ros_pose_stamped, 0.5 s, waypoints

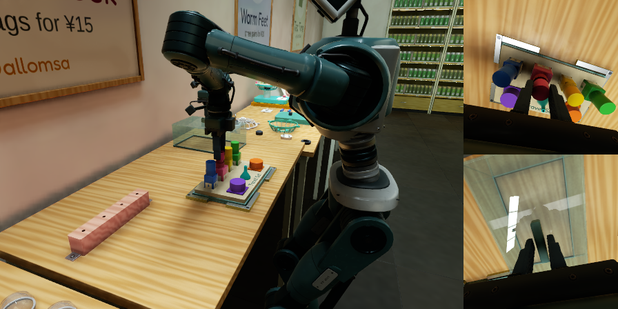R 507 -276 970, 0 0 -100, -17 -98 0, 23. L 359 64 956, -1 0 -100, -5 -100 0, 27. Base. Camera 105 875 1283, 24 -90 -36, -97 -26 1
right_pose: {position: {x: 0.5068, y: -0.2760, z: 0.9695}, orientation: {x: 0.996, y: -0.087, z: 0.002, w: 0.000}}
right_gripper: {position: 0.0231}
left_pose: {position: {x: 0.3586, y: 0.0644, z: 0.9561}, orientation: {x: -1.000, y: 0.024, z: 0.004, w: 0.001}}
left_gripper: {position: 0.0271}
base: {forward: 0.0000, left: 0.0000, turn_left: 0.000}

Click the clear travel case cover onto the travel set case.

right_pose: {position: {x: 0.5069, y: -0.2765, z: 0.9641}, orientation: {x: 0.996, y: -0.087, z: 0.003, w: 0.000}}
right_gripper: {position: 0.0090}
left_pose: {position: {x: 0.3586, y: 0.0643, z: 0.9334}, orientation: {x: -1.000, y: 0.024, z: 0.003, w: 0.000}}
left_gripper: {position: 0.0173}
base: {forward: -0.0001, left: 0.0001, turn_left: 0.000}
